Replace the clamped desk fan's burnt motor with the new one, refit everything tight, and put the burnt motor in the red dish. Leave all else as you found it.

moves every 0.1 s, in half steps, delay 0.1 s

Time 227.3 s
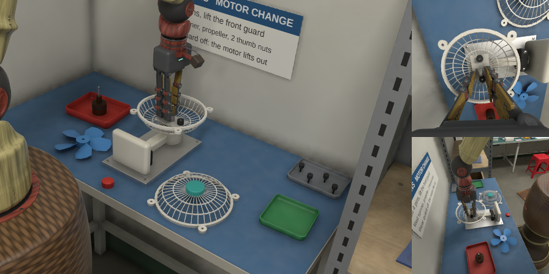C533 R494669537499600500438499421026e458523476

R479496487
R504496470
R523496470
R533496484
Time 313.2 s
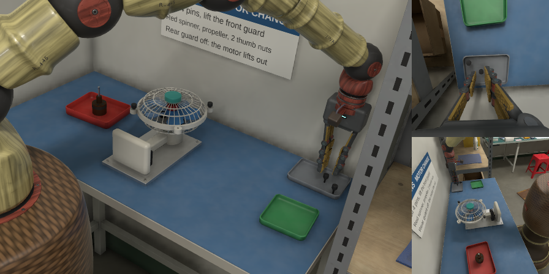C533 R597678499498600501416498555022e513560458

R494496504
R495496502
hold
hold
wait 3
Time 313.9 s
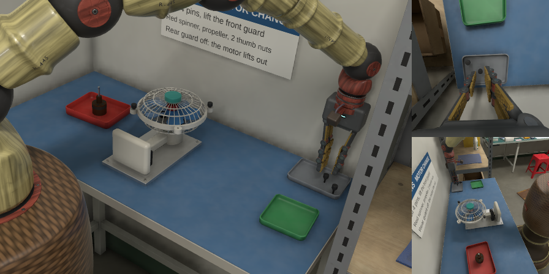C533 R596678500498600501416498555022e513560458

hold
hold
R496494499
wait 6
R494508498
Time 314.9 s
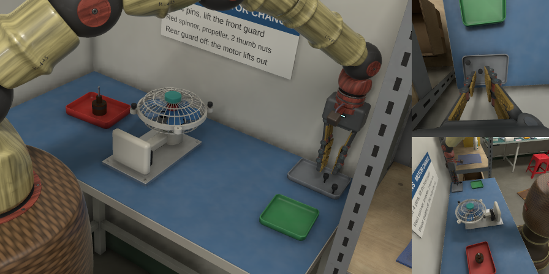C533 R596678500498600501416498555022e513560458

R494520498
R494524498
R498518499
hold
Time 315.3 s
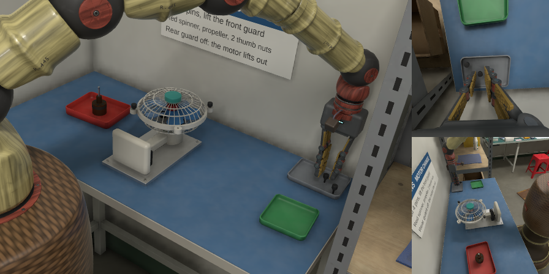C533 R596682500498600501416498555022e514562459

R496500499
hold
R496496499500498500478
hold
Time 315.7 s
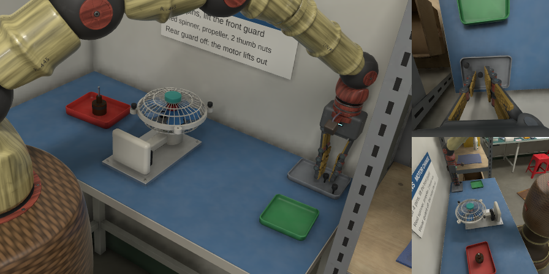C533 R596683500498600501416498555022e514563459

hold
hold
hold
hold
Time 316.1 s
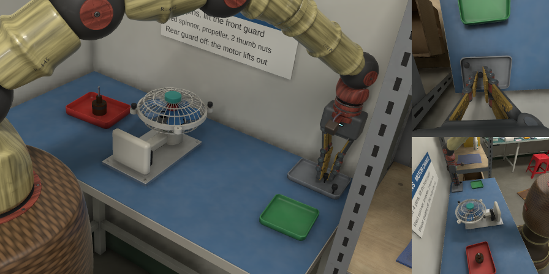C533 R596683499498600501416498554012e514563459

hold
hold
R496492501
R490474503
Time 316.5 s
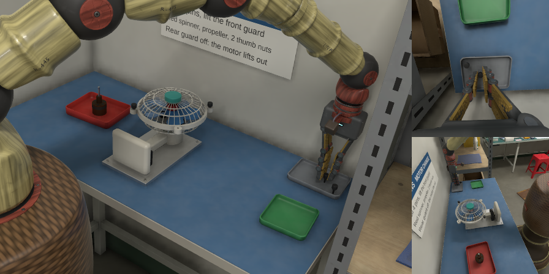C533 R596683499498600501416498554011e514563459

R482454509
R454446524501496498500
R425450540500492500500
R409456549499490502500
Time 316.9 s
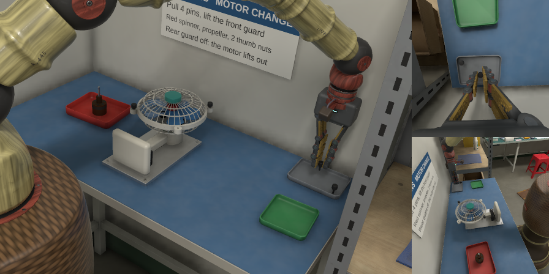C533 R589675503499600502415498553011e510555459

R407458551499490502500
R404460552499490502500
R404458552499490502500
R404460552499490502500
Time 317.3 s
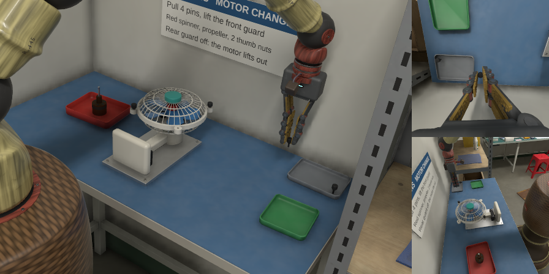C533 R569666515499600501411499546011e498542464

R407460551499490502500
R407460551501488503500
R407458551502488501500
R407460551500490500500
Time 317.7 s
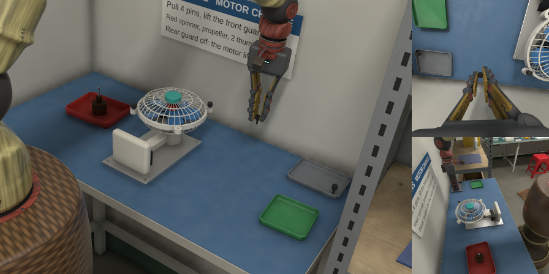C533 R549658526499600501408498538011e485532467

R407460551499490502500
R407462551499490502500
R407462551501490503500
R407464551501490503500
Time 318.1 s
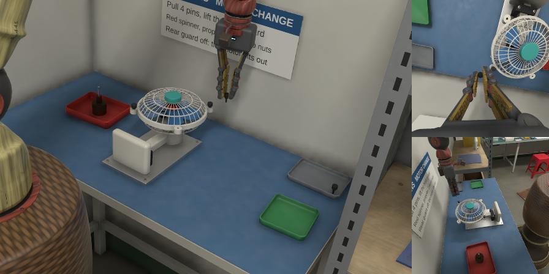C533 R529650537499600500405499531011e473525470

R407470551501490503500
R404478552499490502500
R404488552499488502500
R409506549502488501500
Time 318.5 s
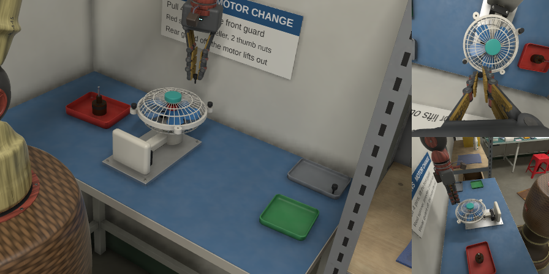C533 R508645549499600500403499524011e462520474

R417524544502490501500
R442536529
R470536515502498501500
R489520502
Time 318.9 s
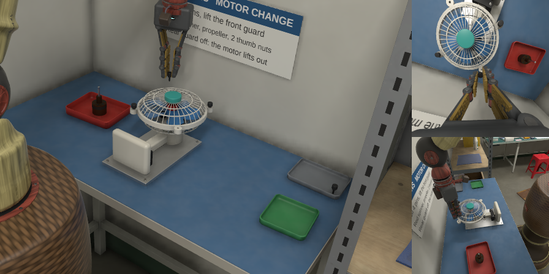C533 R493651558499600500402499518011e455522480

R497504497
hold
hold
hold
